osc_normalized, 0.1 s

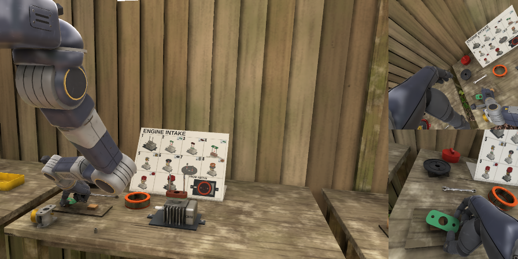R 535 47 27, 16 34 -93, 91 -41 0, 18, tips 17 23 107, 17 69 108, 6 43 69, -10 40 61, -21 40 55. L 428 31 522, 0 0 -100, -100 0 0, 96, tips 15 12 123, 21 -106 124, 4 -106 125, -13 -107 122, -28 -104 102. Base. Camera -464 -588 533, 97 17 -18, 18 -98 3

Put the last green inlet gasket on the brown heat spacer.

[0.000, 0.000, 0.063, 0.000, 0.000, 0.000, 0.93, 0.002, 0.007, 0.002, 0.000, 0.000, 0.000, 0.000, 0.000, 0.000, 0.000, 0.000, 0.000, 0.000, 0.000, 0.000, 0.000, 0.000, 0.000, 0.000, 0.000, 0.000, -1.00, 0.000, 0.000, 0.000, 0.000, 0.000, 0.000, 0.000, 0.000, 0.000, 0.000, 0.000, 0.000, 0.000, 0.000, 0.000, 0.000, 0.000, 0.000]
